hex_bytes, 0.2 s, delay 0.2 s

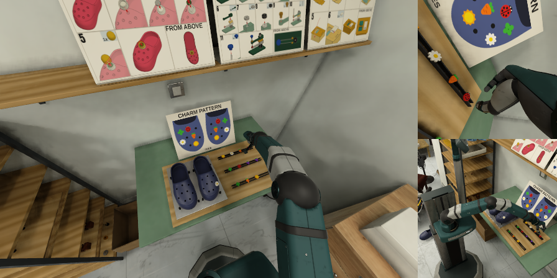R 268 710 563, 37 92 15, -35 -1 94, 17, tips 15 24 125, 15 69 126, 6 44 74. Base. Head 70 50. Camera 1618, 0 77 64, 100 0 0

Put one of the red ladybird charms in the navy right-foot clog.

82880A86F800800800CA07FE7E3800801824800800800800800800800800800
